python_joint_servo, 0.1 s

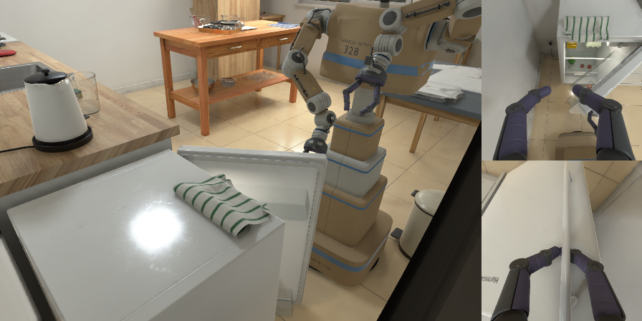R joints 65 -7 -120 65 -28 -49 48, 469 3 731, 66 14 -74, -21 98 0, 0, tips 0 -10 142, 0 2 143. L joints 122 14 -115 116 -70 -24 -80, 499 151 1052, 70 0 -71, 0 -100 0, 34, tips 0 26 146, 0 -25 147. Torso joints 512. Base. Camera 1441 500 1409, -65 -56 -51, -66 75 2
right.servo_j([1.129, -0.118, -2.100, 1.140, -0.484, -0.856, 0.834])
right.gripper.move(0.000)
right.move_thumb(0.000, -0.010, 0.142)
right.move_index(0.000, 0.002, 0.143)
left.servo_j([2.134, 0.251, -2.007, 2.029, -1.217, -0.425, -1.394])
left.gripper.move(0.034)
left.move_thumb(0.000, 0.026, 0.146)
left.move_index(0.000, -0.025, 0.147)
torso.move(0.512)
base.move(0.000, 0.000, 0.000)

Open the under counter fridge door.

right.gripper.move(0.003)
right.move_thumb(0.000, -0.014, 0.144)
right.move_index(0.000, 0.006, 0.145)
left.servo_j([2.133, 0.252, -2.007, 2.028, -1.217, -0.425, -1.395])
left.move_index(0.000, -0.026, 0.147)
